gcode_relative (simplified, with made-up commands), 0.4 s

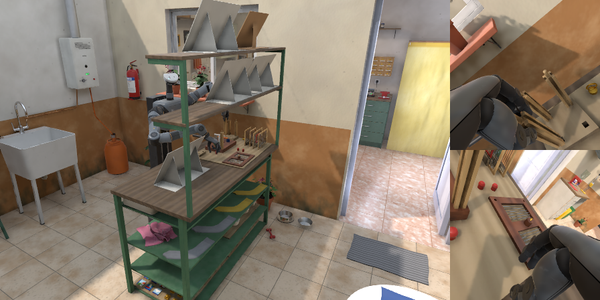R 589 -123 996, 0 -1 -100, 84 55 0, 37, tips 17 20 124, 26 73 125, 6 73 125, -13 40 67. L 398 367 1117, 0 0 -100, 5 -100 0, 16, tips 17 -31 123, 25 -64 124, 6 -63 124, -13 -41 58. Base. Camera 1816 -1953 1857, -49 80 -36, 85 52 0

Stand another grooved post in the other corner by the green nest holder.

T1 G91 G1 X0.0 Y0.0 Z0.0 A0.0 B0.0 C0.0 S36.4
T2 G91 G1 X-1.0 Y-74.1 Z14.6 A0.0 B0.0 C0.0 S1.2
